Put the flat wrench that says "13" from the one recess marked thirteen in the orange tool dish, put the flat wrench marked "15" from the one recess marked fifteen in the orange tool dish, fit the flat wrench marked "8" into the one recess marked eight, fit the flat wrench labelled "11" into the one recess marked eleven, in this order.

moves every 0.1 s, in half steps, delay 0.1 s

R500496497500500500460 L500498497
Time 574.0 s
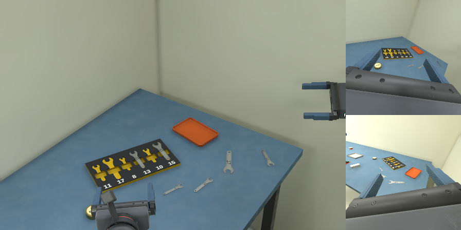C535 R594687538402511518514470594110e691771452 L464685439494515599600496507110e483769301

R498498497500500500460
R493500497500500500460
R476504497502498499460
R453512496504498495460
R423522496512494489460 L500496497
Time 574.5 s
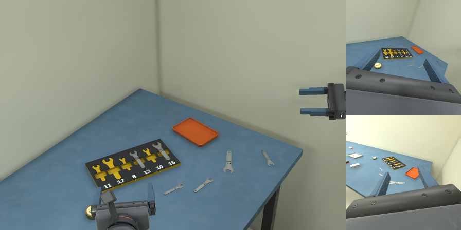C535 R590688538402511517513470594067e690771452 L464685439494515599600496507110e483769301

R398530494521490485462
R382534493534484478500
R381534492546480475500
R382534493558476471500
R386534495564472469500
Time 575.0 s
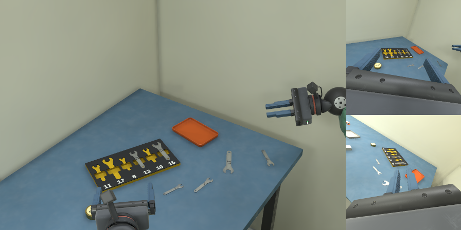C535 R563698538404525510494444583018e687765464 L464685440494515599600496507110e483769301

R395532494570468467500
R398532494574464467500
R406530496576462468500
R409528496577458467500
R413526495580454468500
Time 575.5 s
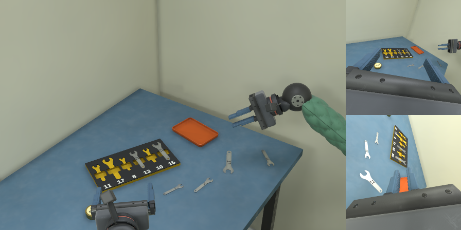C535 R536707537412547505456415527018e684747488 L464685439494515599600496507110e483769301

R422522497578452469500
R427522498577450470500e446420576
R431520500572450471500e433436565
R433520499571448469500e423452555
R434518500571446469500e416464545
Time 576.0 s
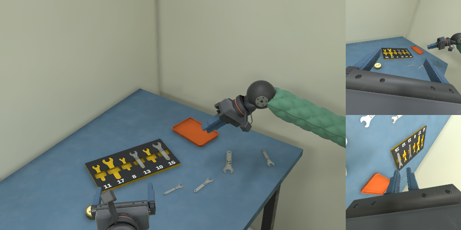C535 R516714537425566507440437452018e674725509 L464685439494515599600496507110e483769301

R436516499571444469500e411476537
R440516499567442470500e409486528
R441516500567440467500e410488525
R441516500566438465500
R441516500565434464500
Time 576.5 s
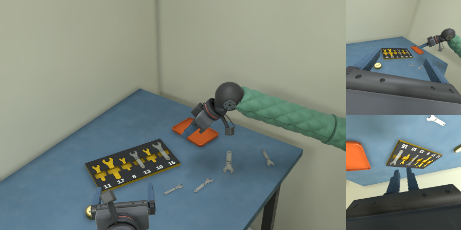C535 R500720538440578517469497405018e654718518 L464685439494515599600496507110e483769301

R440516499564430462500
R444514501560434464500
R446514499559432463500
R450514502555432461500
R447514501556430458500
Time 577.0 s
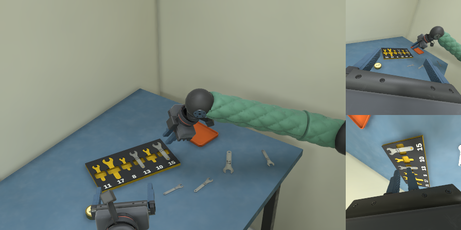C535 R484725539454584530536548420018e634712522 L464685439494515599600496507110e483769301

R450514502555430456500
R448514500554426454500
R452516502548430454500
R453516499545432453500
R457516499544434454500
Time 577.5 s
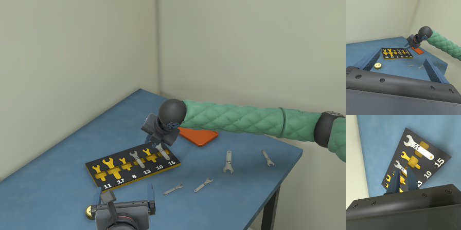C535 R471730540465584542588545484018e617705524 L464685439494515599600496507110e483769302

R460516499540436457500
R467516502534446461500
R472516498526456467500
R479516498519466474500
R486518498514476482500
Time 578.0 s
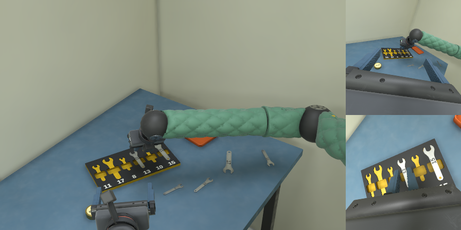C535 R462736541471581551592509538018e604699524 L464685439494515599600496507110e483769302

R493518497509486489500
R498516497504492495500
R500508497
R500502497
hold
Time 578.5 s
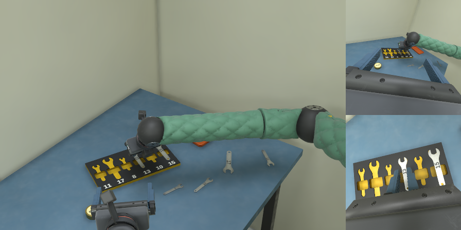C535 R460740541471580553588500548018e602699523 L464685439494515599600496507110e483769302

hold
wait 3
R502494496
R502492496
hold
hold
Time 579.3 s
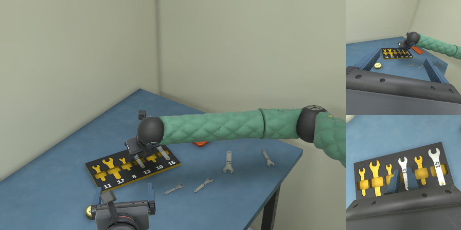C535 R460740540471580553588500547018e602699523 L464685439494515599600496507110e483769302

hold
R502504496
R502510496
R503518498
R503520498
R502520496
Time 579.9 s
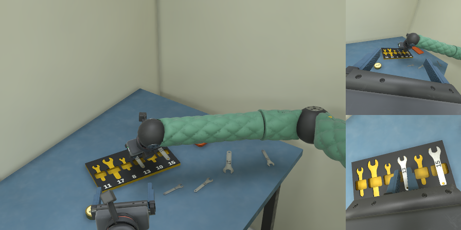C535 R461742540471580553588500547018e603700523 L464685439494515599600496507110e483769302

R500516497
R500510497
R500506497
hold
hold
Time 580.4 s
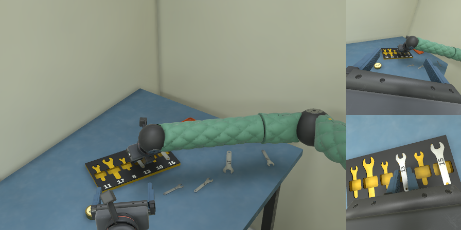C535 R461747540471580553588500547018e603702523 L464685439494515599600496507110e483769302

R502496499500500500482
hold
hold
hold
hold
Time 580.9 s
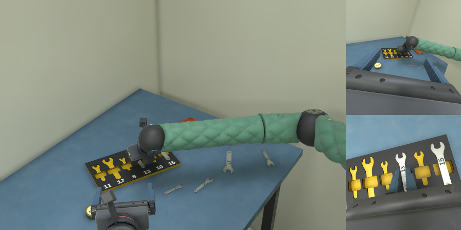C535 R461747540471580553588500548012e603702522 L464685439494515599600496507110e483769302

hold
R500494497
R500490497
R500486497
R502482499
R510470503
R522454514502498499500
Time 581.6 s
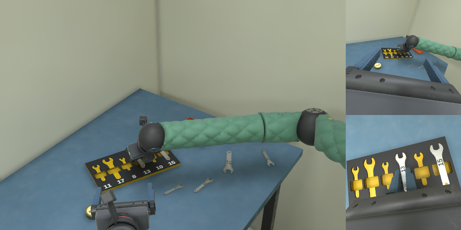C535 R461745540471580553588500548012e603701523 L464685439494515599600496507110e483769302

R546452534500494500500
R568460554500490500500e568470520
R585474567500488500500
R592480574500486500500
R594490573500486500500 L500498497
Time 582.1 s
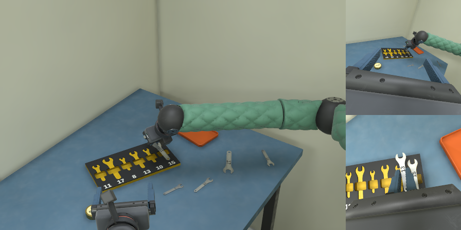C535 R476736553468580551584500554012e618694527 L464685439494515599600496507110e483769302

R594494573500488500500
R595500575500488500500
R591504573500486500500
R591506573500486500500
R586508566500488500500
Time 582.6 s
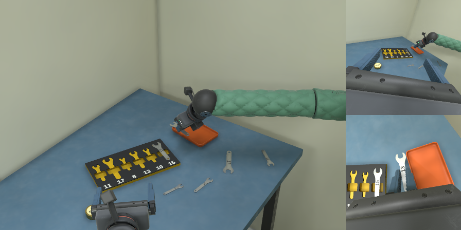C535 R500737572462580546577500564012e644688529 L464685439494515599600496507110e483769301

R575514557500490500500
R560518546501492502500
R538522529
R522522514500498500500
R508514504
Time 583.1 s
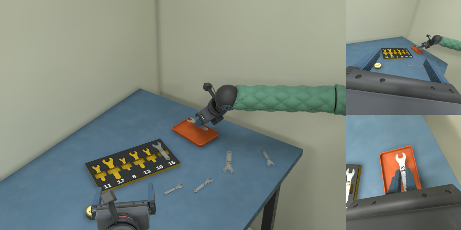C535 R515742584458580544573500569012e660684527 L464685439494515599600496507110e483769301

R504506499
hold
hold
R500496497
hold
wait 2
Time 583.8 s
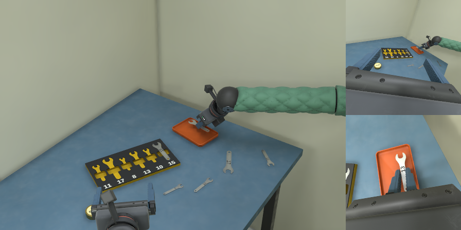C535 R516744585459580543572500569012e660685527 L464685439494515599600496507110e483769301

hold
R500500497
R499506498
R499512498500498500500
R500512497
R502510499
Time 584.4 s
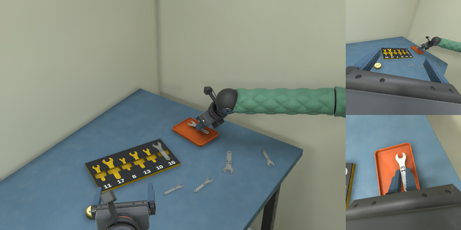C535 R516747585458580543572500569012e660686527 L464685439494515599600496507110e483769301

R502504499500500500510
R500498497500500500506
R500496497
hold
hold
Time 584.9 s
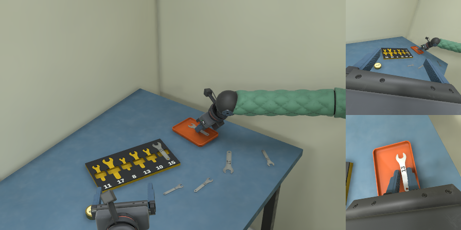C535 R516748585458580543572500570018e660686527 L464685439494515599600496507110e483769301

R500492497
R500490497
R500488497
R500484497
R497470492501502502500e488492504
R490456485e482490506
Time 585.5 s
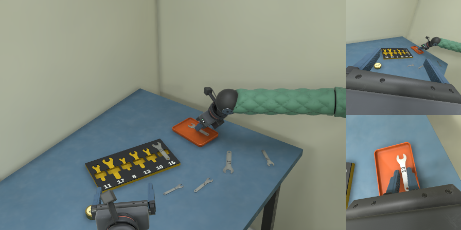C535 R516746585458580543572500569018e660686527 L464685439494515599600496507110e483769301

R468450466500508500500e463502507
R450458447499512498500
R432468433500514500500
R429476428502516499500
R428486426502518499500
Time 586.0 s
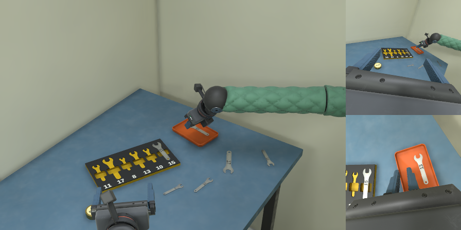C535 R505737574462580546578500563018e652685528 L464685439494515599600496507110e483769301

R427492425500516500500
R432500428500516500500
R438504434500516500500
R448510444500512500500
R456514455500510500500
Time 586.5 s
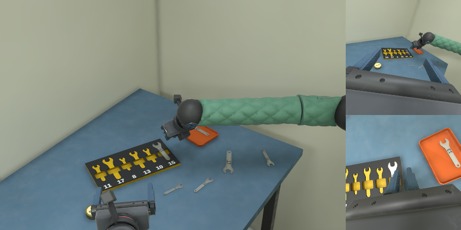C535 R487737557469580551586500551018e633692528 L464685439494515599600496507110e483769301

R472518471
R483518480501504502500
R496514491
R498508494
R500504497
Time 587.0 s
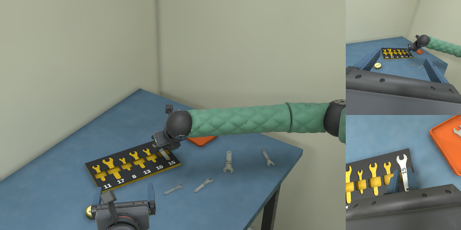C535 R481742551471580553588501547018e624696527 L464685439494515599600496507110e483769301

hold
hold
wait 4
R502500499
R502506499
R500510497500500497500
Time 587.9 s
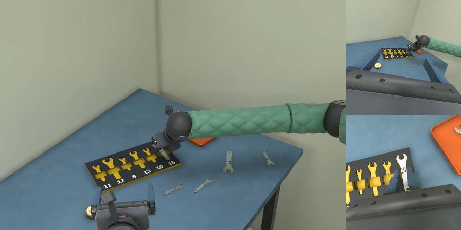C535 R481743551471580553588501547018e624697527 L464685439494515599600496507110e483769301

R500510497
R500510497
R503510498
R500506497e489504498
Re490500500
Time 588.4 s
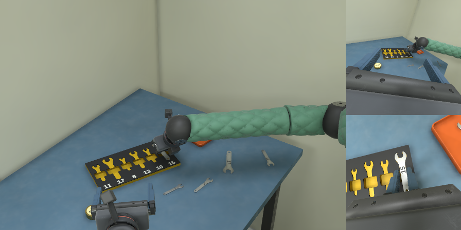C535 R482747551472580553588499548018e624698527 L464685439494515599600496507110e483769301

hold
hold
hold
R502496499500500500482
hold
hold
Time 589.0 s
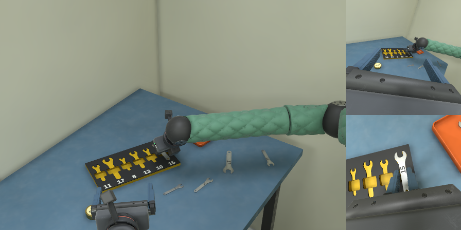C535 R481747551472580553588499548018e623697527 L464685439494515599600496507110e483769301

hold
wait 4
R500494497
R500492497
R500488497
R503482498
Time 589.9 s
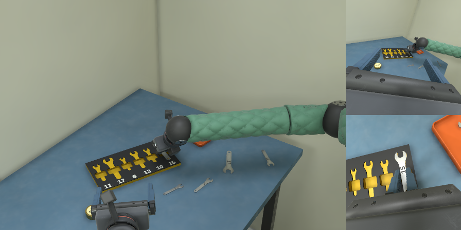C535 R481747552472580553588499548014e623697527 L464685439494515599600496507110e483769301

R509466506500498500500
R521452519501494502500
R546452544501486502500
R572464567500478500500
R585482582500476500500
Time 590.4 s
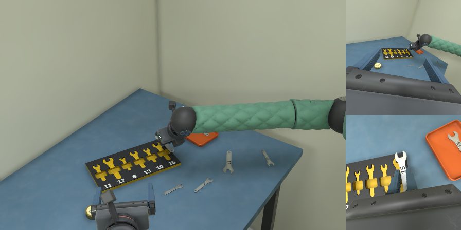C535 R486739556469580552586500551014e630693528 L464685439494515599600496507110e483769302

R585498582500476500500
R574510573500478500500
R561516557500482500500
R537520535502488499500
R521520519 L499498496
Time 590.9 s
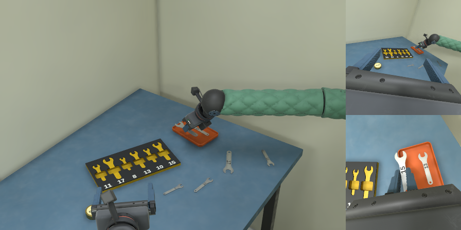C535 R504739574460580545575500567014e652687528 L464685439494515599600496507110e483769301

R508516504500498500500
R504506499
hold
R500496497 L503496498
hold
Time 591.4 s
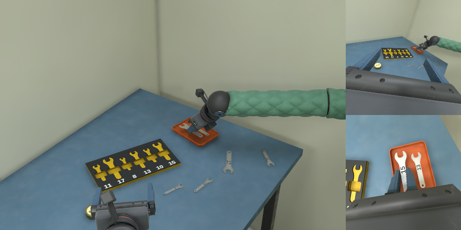C535 R508744578459580543572499570014e654687527 L464685439494515599600496507110e483769301

hold
hold
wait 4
R499500496
R499506496
R499512496
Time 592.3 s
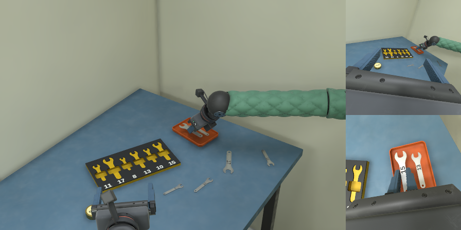C535 R508744578459580543572499570014e654687527 L464685439494515599600496507110e483769301

R500514497
R500510497
R500506497501500502510
R500500497501500502506
hold
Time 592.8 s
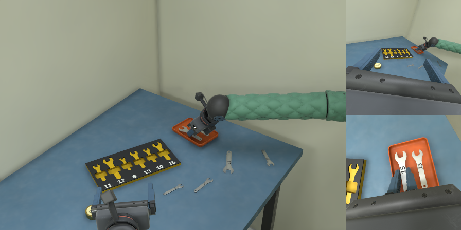C535 R508748578459580544572499570014e654688527 L464685439494515599600496507110e483769301

hold
hold
R500494497
R500490497
R500488497
R502482496
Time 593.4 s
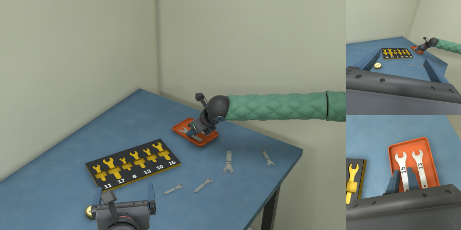C535 R508748578458580544572499570020e654688527 L464685439494515599600496507110e483769301

R499468488500508500500
R495454476499516498504
R488454452498532497500e457502506
R484462433498548497500e436510506
R477474416498558497500e417522505
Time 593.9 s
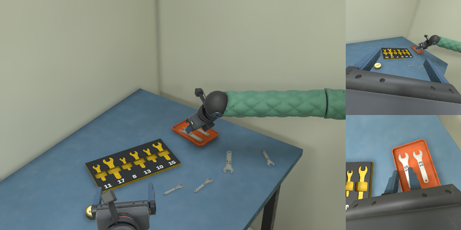C535 R507740574464581547579500561024e652687528 L464685439494515599600496507110e483769301

R477482413496562498500
R481488411496562498500 L500498497
R482492410497562500500 L500496497
R480494406497562500500
R477496406494562499500
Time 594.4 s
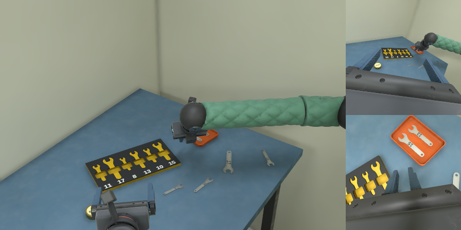C535 R502736552493582556599500512024e632693528 L464685440494515599600496507110e483769301

R478498403494564499500e391534482
R479502405496564501500e394506485
R479504405496562501500e401480489
R478504403496562501500e402448494
R478506407496558501500e409438493
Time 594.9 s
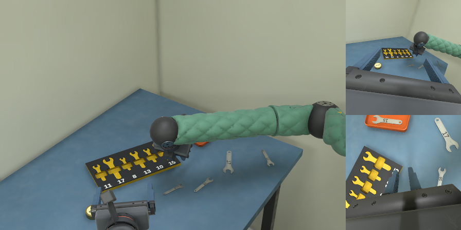C535 R496737528522585548591500458024e608696525 L464685439494515599600496507110e483769302

R481506415497554502500e418438492
R483512428497546502500e432466487
R486514439498540501500e444482486
R489518454498530501500e455486488
R494520470498518501500e467484492
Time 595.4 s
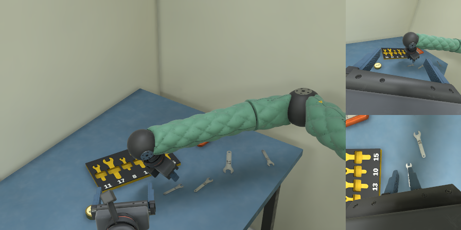C535 R491740508539586533564500423024e591683524 L464685439494515599600496507110e483769302

R496514483498508501500e475488493
R500510490e482488496
R500504497e489486498
Re486482498
R500498497
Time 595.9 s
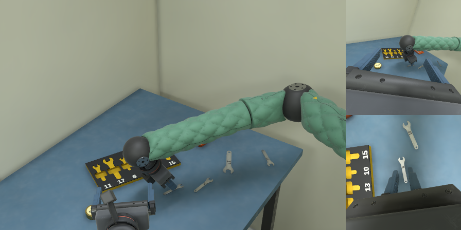C535 R490745505541586529557500418024e588678523 L464685439494515599600496507110e483769302

Re485486496
hold
hold
hold
hold
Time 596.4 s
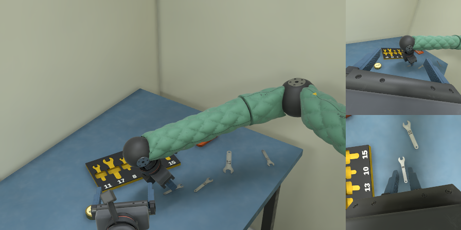C535 R490745505541586529557500418024e587675524 L464685439494515599600496507110e483769302

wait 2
R502502499e487500495
R502506499e488492497
R502510499500502500500e488488497
R502512499e481490494
R502512499e484490494
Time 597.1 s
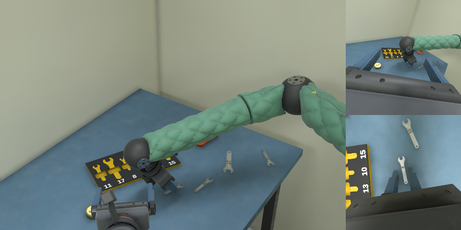C535 R490747505541587528557500418024e587673524 L464685439494515599600496507110e483769302

R500510497e481490494
R500506497e481490494
R500502497e484490494
Re484494494
R500498497
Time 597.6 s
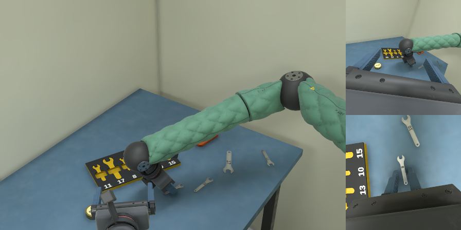C535 R490750505541586528557500418024e585668523 L464685439494515599600496507110e483769302

hold
R500498497500500500476
hold
hold
hold
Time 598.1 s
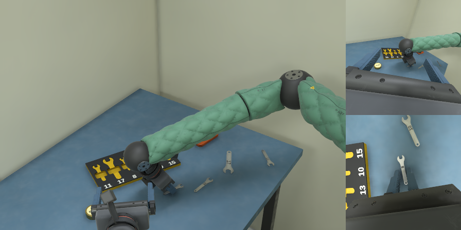C535 R490750505541586528557500418008e585667523 L464685439494515599600496507110e483769302

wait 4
R500494497
R499486498500498500500
R495468503500492500500
R487452509500484500500
R470448524501466502500
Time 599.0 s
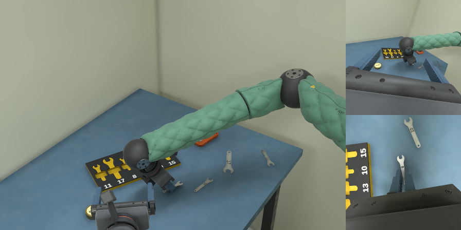C535 R489746506540587530560500420008e585666523 L464685440494515599600496507110e483769302

R454458535501450502500
R444472542500440500500e480476492
R439478546500436500500e483478493
R439486546503434500500e483484493
R441494545503432500500e489492495
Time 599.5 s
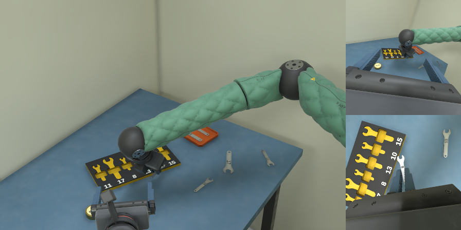C535 R476738516522587544590499456008e583659523 L464685439494515599600496507110e484768301

R440494543501434502500
R438496544500432500500
R443500541500436500500
R445504537501440502500
R452506532500446503500
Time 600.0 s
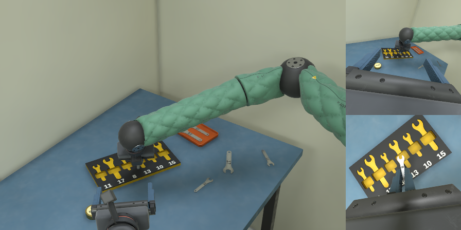C535 R461738528495587550599499512008e584657523 L464685439494515599600496507110e483769302

R457510526500454503500e493512497
R466512522501464502500 Le503498498
R475514513501472502500
R485512506501482502500
R494516502500490500500
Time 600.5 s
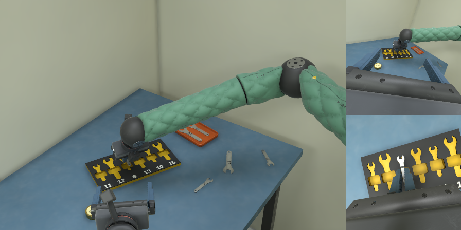C535 R451742534478586545589500545008e585657523 L464684439494515599600496507110e483768302

R497510500
R500506497
hold
hold
hold
